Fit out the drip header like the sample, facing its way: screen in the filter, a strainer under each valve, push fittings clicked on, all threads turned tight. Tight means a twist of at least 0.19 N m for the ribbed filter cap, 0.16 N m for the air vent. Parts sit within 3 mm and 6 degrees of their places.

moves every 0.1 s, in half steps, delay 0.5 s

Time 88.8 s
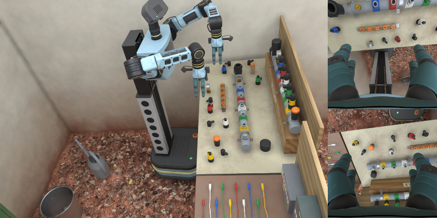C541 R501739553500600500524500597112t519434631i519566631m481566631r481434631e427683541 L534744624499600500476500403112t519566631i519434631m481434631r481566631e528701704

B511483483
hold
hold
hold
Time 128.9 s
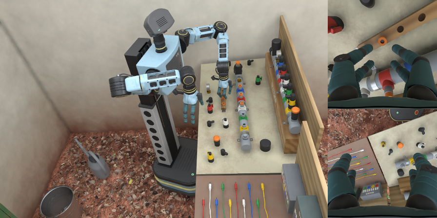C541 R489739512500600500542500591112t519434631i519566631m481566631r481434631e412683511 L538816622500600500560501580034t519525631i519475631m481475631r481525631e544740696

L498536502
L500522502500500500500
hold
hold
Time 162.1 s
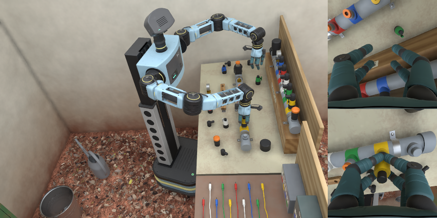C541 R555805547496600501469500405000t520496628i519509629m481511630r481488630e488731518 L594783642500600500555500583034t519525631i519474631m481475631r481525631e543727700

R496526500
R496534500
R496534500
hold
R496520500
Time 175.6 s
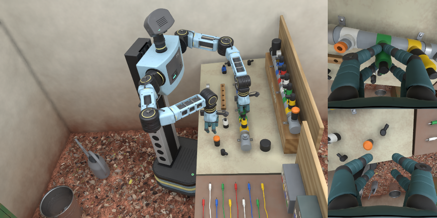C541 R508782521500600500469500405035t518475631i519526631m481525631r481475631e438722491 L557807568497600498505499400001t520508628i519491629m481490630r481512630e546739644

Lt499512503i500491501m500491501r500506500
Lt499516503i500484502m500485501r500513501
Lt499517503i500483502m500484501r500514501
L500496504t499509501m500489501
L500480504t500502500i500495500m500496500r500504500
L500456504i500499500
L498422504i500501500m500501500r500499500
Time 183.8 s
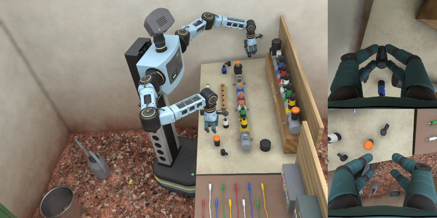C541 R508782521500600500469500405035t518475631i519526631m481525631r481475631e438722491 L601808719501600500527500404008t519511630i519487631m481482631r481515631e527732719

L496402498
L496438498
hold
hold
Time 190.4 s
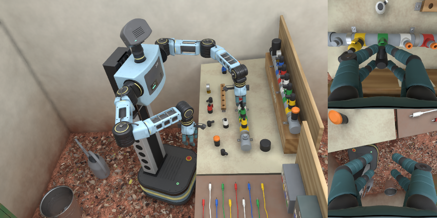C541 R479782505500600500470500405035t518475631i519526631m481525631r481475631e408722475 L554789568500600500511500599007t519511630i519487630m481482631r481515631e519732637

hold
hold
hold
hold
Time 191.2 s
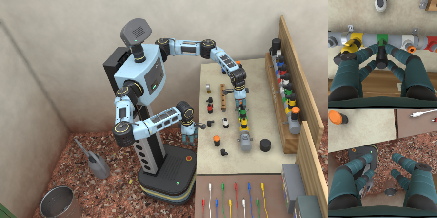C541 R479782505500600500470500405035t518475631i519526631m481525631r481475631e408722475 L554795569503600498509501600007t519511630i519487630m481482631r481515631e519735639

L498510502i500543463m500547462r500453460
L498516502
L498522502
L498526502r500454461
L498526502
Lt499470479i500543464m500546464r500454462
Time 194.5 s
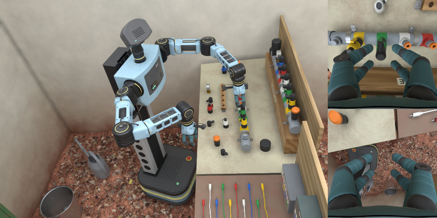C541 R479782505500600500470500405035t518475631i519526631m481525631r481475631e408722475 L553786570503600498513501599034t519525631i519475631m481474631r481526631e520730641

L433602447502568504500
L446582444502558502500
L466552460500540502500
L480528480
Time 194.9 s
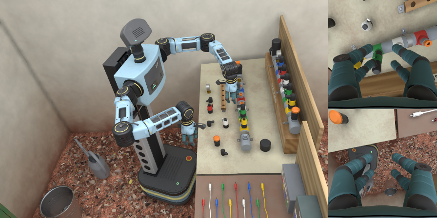C541 R479782505500600500470500405035t518475631i519526631m481525631r481475631e408722475 L543791578502600499548500587034t519525631i519475631m481475631r481526631e521733653

hold
hold
hold
hold
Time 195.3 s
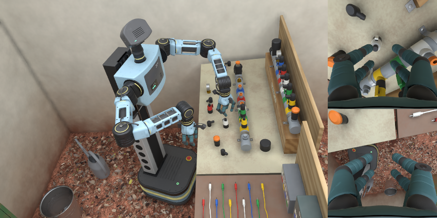C541 R479782505500600500470500405035t518475631i519526631m481525631r481475631e408722475 L532808572500600500578500563034t519525631i519475631m481475631r481526631e519740646

hold
hold
L502500504
hold
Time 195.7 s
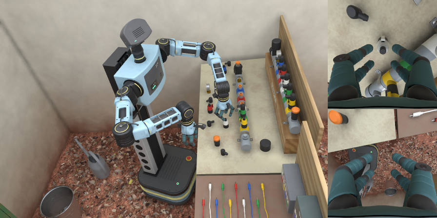C541 R479782505500600500470500405035t518475631i519526631m481525631r481475631e408722475 L530812569499600500584501555034t519525631i519475631m481475631r481526631e519742643

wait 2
L498512502500500498500t500496500i500504500m500504500r500495500
L498528502t500495499i500508498m500508498r500491498
L498544500500498498500t500496500i500503500m500503500r500496500
L500552502t500493498i500510497m500510497r500490497
L500554502t500500501i500499501m500499501r500501501
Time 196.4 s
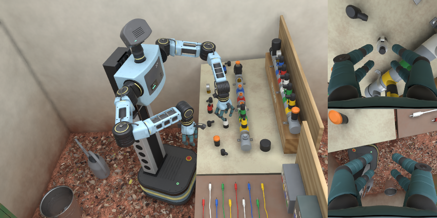C541 R479782505500600500470500405035t518475631i519526631m481525631r481475631e408722475 L530812569499600500583501555034t519525631i519475631m481475631r481526631e519742644

L500550502
L498542502
L498530502
L498518504
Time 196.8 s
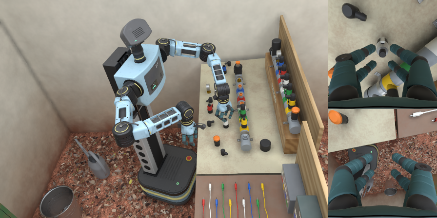C541 R479782505500600500470500405035t518475631i519526631m481525631r481475631e408722475 L530816569500600500583500555024t519521631i519480630m481480630r481520630e518744643

Lr500501500
hold
L500500502
hold
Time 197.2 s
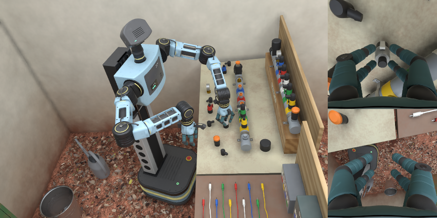C541 R479782505500600500470500405035t518475631i519526631m481525631r481475631e408722475 L530824569500600500583500556025t519521631i519480631m481480631r481520631e517747641

hold
L500500502t500494500i500505500m500505500r500495500
L500502502
Lt500494500r500495500
Lt499494500i500505500m500505500r500495500
Lt499494500i500505500m500505500r500495500
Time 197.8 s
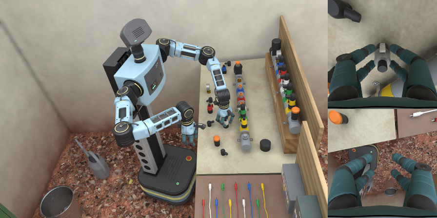C541 R479782505500600500470500405035t518475631i519526631m481525631r481475631e408722475 L530826569500600500583500556025t519521631i519479631m481479631r481521631e516748641

Lr500495500
Lt500498499i500501500m500501500r500499500
L498496504t500491496i500513495m500512495r500488495
L498478504500498500500t500483491i500524488m500524488r500477488
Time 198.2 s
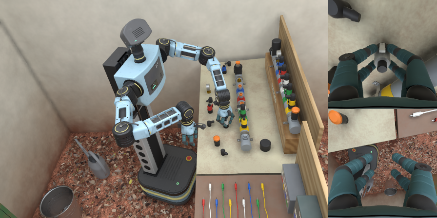C541 R479782505500600500470500405035t518475631i519526631m481525631r481475631e408722475 L530826569500600500583500556014t519515632i519484631m481484631r481516631e516749641

L499456510500494500500t500478488i500531481m500531481r500470482
L503430528500482500500t500480489i500530482m500530482
L508412553500468500500t499486493i500522488m500520489r500481490
L518404578500456500500t499485493i500523488m500521489r500480489
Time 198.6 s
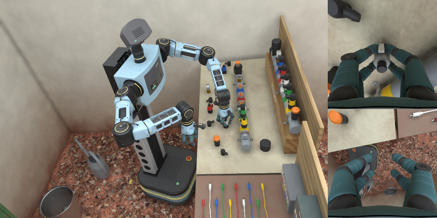C541 R479782505500600500470500405035t518475631i519526631m481525631r481475631e408722475 L530826569500600500583500556010t518512632i519485632m481486632r481513632e516749641

L530404594500448500500t498483491i500527485m500523487r500478487e510450590
L552410594502440500500t498481490i500530482m500526484r500475485
L574416582502434500500
L596428559502430502500
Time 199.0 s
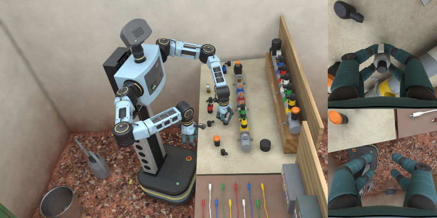C541 R479782505500600500470500405035t518475631i519526631m481525631r481475631e408722475 L531819571500600500580500560005t520509630i519488630m481490630r481509630e517746643

L613444534500428500500i500529483
L610470510500434500500
L595490496500442498500t498483492i500527485m500523487r500478488
L561502492500460498500t498481490i501529482m501526484r501475485
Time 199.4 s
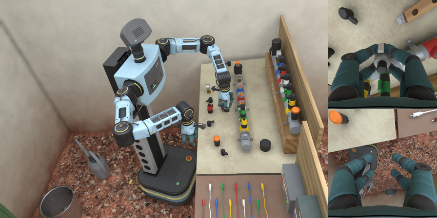C541 R479782505500600500470500405035t518475631i519526631m481525631r481475631e408722475 L536804585501600500560499580005t520509630i519488630m481490630r481509630e519739657

L531504495500478498500
Li501530482m501526485r501475485
Lt498484492i501526485m501523487r501478488
Lt498487494i501521489m501518491r501484492
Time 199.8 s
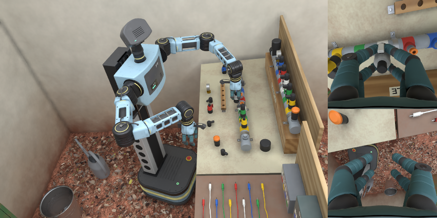C541 R479782505500600500470500405035t518475631i519526631m481525631r481475631e408722475 L553796590500600500525500597005t520509630i519488630m481490630r481509630e520735659

Li501521489m501518491r501484492
L500502502500506500500t499486494i500521490r500482491
L500510502498514500500
L500518502498516502500
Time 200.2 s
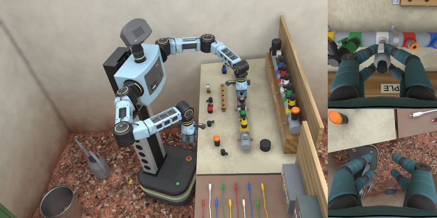C541 R479782505500600500470500405035t518475631i519526631m481525631r481475631e408722475 L559797589500600501512499599005t520509630i519488630m481490630r481509630e520735655

L500524502
L498526502
L498528502
L498528502
L498528502
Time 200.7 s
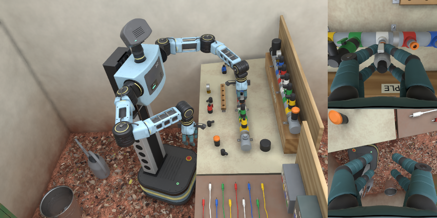C541 R479782505500600500470500405035t518475631i519526631m481525631r481475631e408722475 L560798589500600501515499599006t520509630i519488631m481490630r481509630e520735654

L498522502
L498514502
Lt499484492i500524487m500522488r500479488
Lt498482491i500527485m500524486r500476486
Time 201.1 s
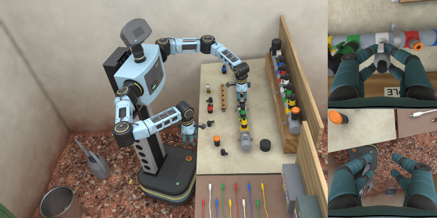C541 R479782505500600500470500405035t518475631i519526631m481525631r481475631e408722475 L560802589500600500519500598005t520509630i519488631m481490630r481509630e520737654

Lt498481490i500529483m500527484r500474484
hold
L500504502
L500514502
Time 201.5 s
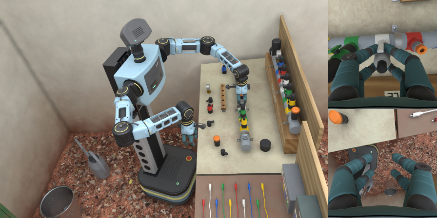C541 R478782505500600500470500405035t518475631i519526631m481525631r481475631e408722475 L559805589500600500520500598005t520509630i519488631m481490630r481509630e520738654

L500524502
L500532504
L500536504
L500532502
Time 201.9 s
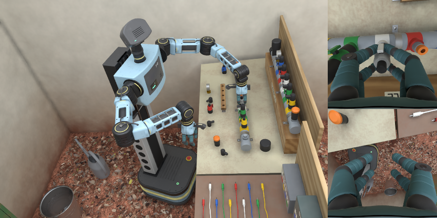C541 R479782505500600500470500405035t518475631i519526631m481525631r481475631e408722475 L559806589500600500520500598005t520509630i519488630m481490630r481509629e520739653

L500526502
L500516502
L500504502
L500498502
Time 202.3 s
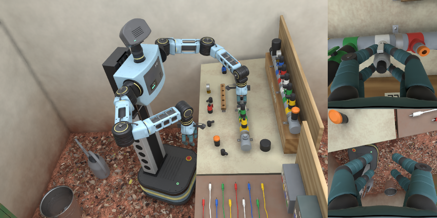C541 R478782505500600500470500405035t518475631i519526631m481525631r481475631e408722475 L559807589500600500520500598004t520509630i519488630m481490630r481509629e520739653

L500494502
hold
hold
hold
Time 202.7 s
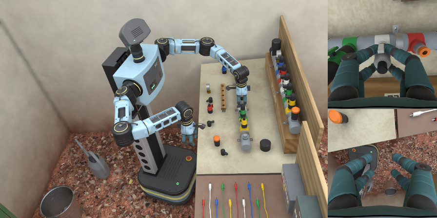C541 R478782505500600500470500405035t518475631i519526631m481525631r481475631e409722475 L559807589500600499520501598004t520509630i519488630m481491629r481509629e519740653

Lt499486492i500522488m500520489r500480489
L498498502t500495498i500508497m500507497r500493497
Lt500501500i500499500m500499500r500501500
Lt500503500i500497500m500497500r500503500
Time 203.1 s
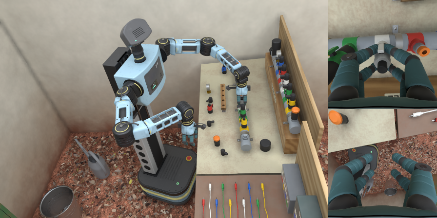C541 R479782505500600500470500405035t518475631i519526631m481525631r481475631e408722475 L560807589499600500520500598004t520509630i519488630m481491629r481509629e520739653

Lt499505500i500495500m500496500r500504500
L498496502t499515500i500487500m500486500r500514500
L498478502t498516500i500485500m500483501r500517501
L498456502500502500500t498511500i500492500m500490501r500516501
L496422504500512500500t499503501i500499501m500497501r500505501
L489396505500526500500t500499500i500502500
L471384511500556500500t500498500r500497500
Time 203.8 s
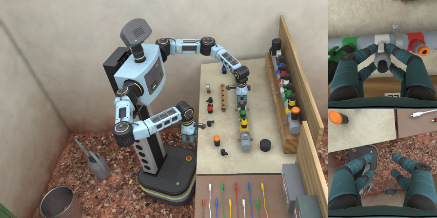C541 R479782505500600500470500405035t518475631i519526631m481525631r481475631e408722475 L560807589500600500520500598014t520514630i519483631m481486630r481512630e520739653

L450390519500584500500r500498500
L427420526500606500500
L412456533500616500500
L404494536502622500500e487494563
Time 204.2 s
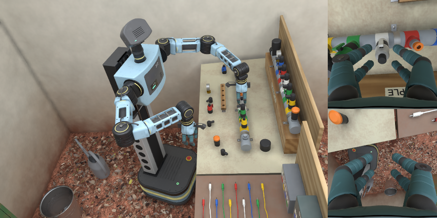C541 R479782505500600500470500405035t518475631i519526631m481525631r481475631e408722475 L559799589500600500523500597037t518527631i519474631m481474631r481527631e520737654

L397520537502624500500e486502559
L395542539502624502500e484510555
L393558539502624502500e482518552
L393572539502624502500e481526548
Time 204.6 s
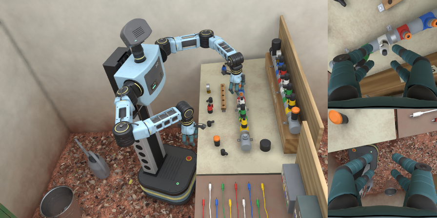C541 R479782505500600500470500405035t518475631i519526631m481525631r481475631e408722475 L552783591500600499562500578034t518525631i519475631m481475631r481525631e520730661

L393580537500624502500e482526540
L397588537502624502500e482530536
L404592534500622502500e485526527
L421586528500612502500
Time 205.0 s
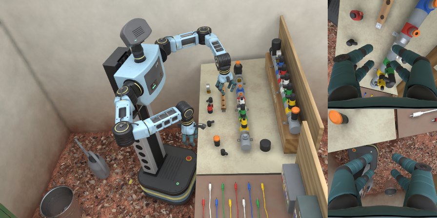C541 R479782505500600500470500405035t518475631i519526631m481525631r481475631e408722475 L536786597501600500598499522034t518525631i519475631m481475631r481525631e518730671

L440576520500596502500
L462552514500566502500
hold
L494510503500514500500
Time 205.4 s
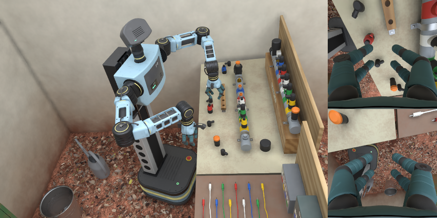C541 R479782505500600500470500405035t518475631i519526631m481525631r481475631e408722475 L520799603501600500589499455034t518525631i519475631m481475631r481525631e515734678

L498502502
hold
hold
L498514502t500499500i500502500m500504499r500497500
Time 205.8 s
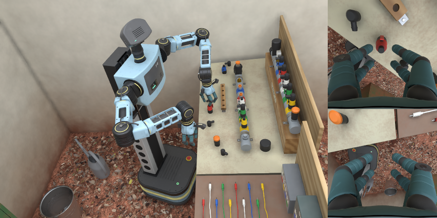C541 R479782505500600500470500405035t518475631i519526631m481525631r481475631e408722475 L510811606500600500557500418034t518525631i519475631m481475631r481525631e513738680

L498528502t500492498i500513497m500514496r500487497
L498544502t500498500i500503499m500504499r500497499
L500552502t500491498i500514496m500514496r500486496
L500554502t500501502i500497502m500496502r500503502
L500552502t500495499i500508498m500507498r500492498
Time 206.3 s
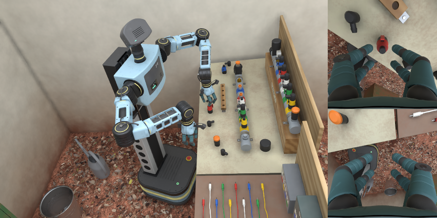C541 R479782505500600500470500405035t518475631i519526631m481525631r481475631e408722475 L510812606500600500554500416034t518525631i519475631m481475631r481525631e513738680

L498542502t500503501i500494502m500493502r500507502
L498530502
L498518502m500493502
Lr500503501
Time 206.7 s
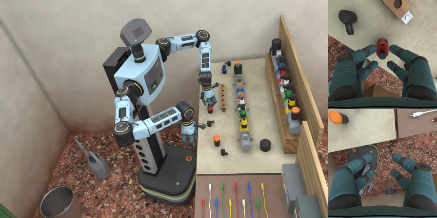C541 R479782505500600500470500405035t518475631i519526631m481525631r481475631e408722475 L510819606500600500554500416017t518518630i519485629m481486629r481515629e513741679

hold
hold
hold
Lt500496500i500504500m500505500r500495500
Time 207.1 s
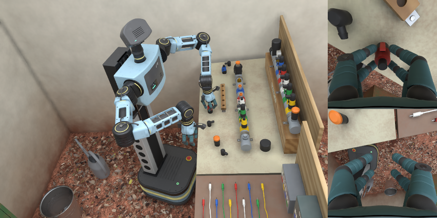C541 R479782505500600500470500405035t518475631i519526631m481525631r481475631e408722475 L510825606500600500554500416022t518520631i519481630m481481630r481519630e513744678

L498502502
Lt500496500r500495500
Lt500496500i500504500m500505500r500495500
Lt500496500i500504500m500505500r500495500
Lt500496500i500504500m500505500r500495500
Lt500498500i500504500m500499500r500499500
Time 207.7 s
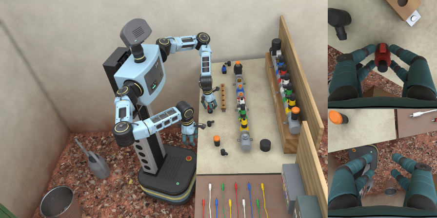C541 R479782505500600500470500405035t518475631i519526631m481525631r481475631e408722475 L510826606500600500554500416021t518519631i519481631m481481631r481519631e513744678

L500496500500498500500t500497499i500506498m500507497r500493497
L502480500500488500500t500489495i500517492m500519491r500481491
L510462501500472498500t500486493i500521489m500524488r500477488
L530444503500442498500m500521490
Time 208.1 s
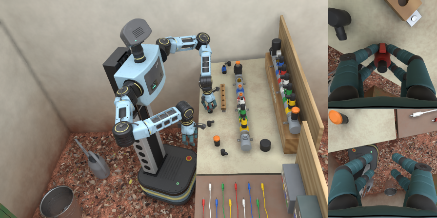C541 R479782505500600500470500405035t518475631i519526631m481525631r481475631e408722475 L510826606500600500554500416013t518514631i519485631m481486631r481514631e513744678

L552434506500412500500
L574430508500390500500t500487494i500521489m500521489r500478489e501472512
L588432507500380500500t499485493i500524487m500524487r500476487
L598434508500376500500t499483492i500527485m500526485r500474485
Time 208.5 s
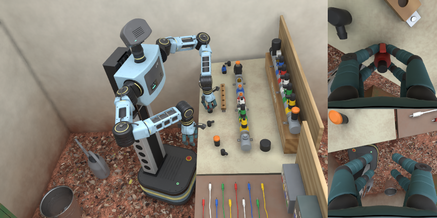C541 R479782505500600500470500405035t518475631i519526631m481525631r481475631e408722475 L510825606500600500557500418008t519512630i519488630m481488630r481511630e513744678

L602436509500374500500i500528484r500475485
L604438509498374498500
L604442509498374498500t499483491i500527484m500523486
L604446509500374498500
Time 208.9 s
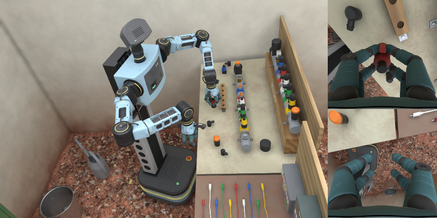C541 R479782505500600500470500405035t518475631i519526631m481525631r481475631e408722475 L519815607500600500588500453007t519511629i519488630m481490630r481510630e512741680

L604452509500374498500e515484471
L600458509500374500500
L592468508498376498500
L576482506498386498500
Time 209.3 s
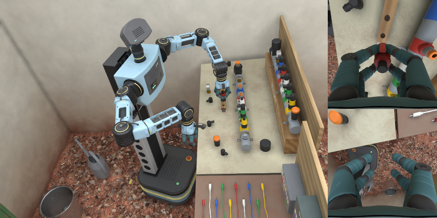C541 R479782505500600500470500405035t518475631i519526631m481525631r481475631e408722475 L535805608500600500598500520006t519511629i519488630m481492629r481509630e513738681

L556496506498400498500
L534502504500432498500
hold
hold
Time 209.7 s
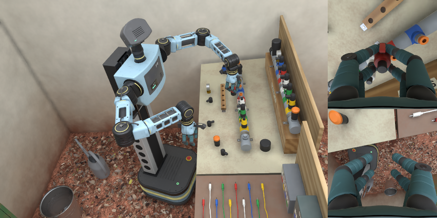C541 R479782505500600500470500405035t518475631i519526631m481525631r481475631e408722475 L552798609500600500562500578006t520511629i519488630m481492629r481508630e515735677

hold
hold
hold
L500508502498500500500
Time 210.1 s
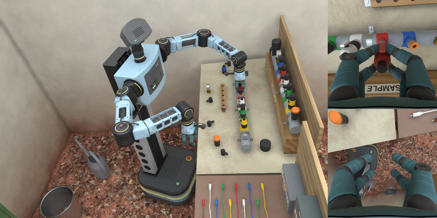C541 R479782505500600500470500405035t518475631i519526631m481525631r481475631e408722475 L561797610500600500515500599006t520511629i519488630m481492629r481508630e517735673

L500516502498500502500
L500522502
L498526502i501528483m501523486r501476485
L498528502
L498528502
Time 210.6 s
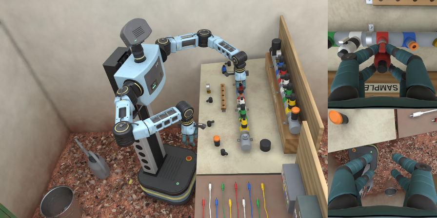C541 R479782505500600500470500405035t518475631i519526631m481525631r481475631e408722475 L562797610501600500512500599006t520511629i519488630m481492629r481508630e517735672

L498528500
L498528500i501528483m501523487r501476486
L498520500
L498512502t498484492i501528483m501523487r501476486
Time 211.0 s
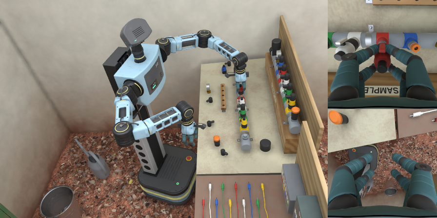C541 R479782505500600500470500405035t518475631i519526631m481525631r481475631e408722475 L562800610500600499512501599006t520511629i519488630m481492629r481508629e517737672

L498510502i501528483m501522487r501476486
Li501528483m501522487r501476486
Li501528483m501522487r501476486
Li501528483m501522487r501476486
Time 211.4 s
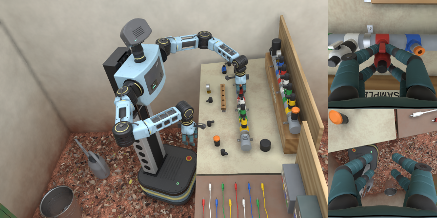C541 R479782505500600500470500405035t518475631i519526631m481525631r481475631e408722475 L562804610500600499512501599006t520511629i519488630m481492629r481508629e516738671

L498508502i501528483m501522487r501477486
L498518502i501528483m501522487r501477486
L498528502i501528483m502522487r501477486
L498536502i501528483m502522487r502477486
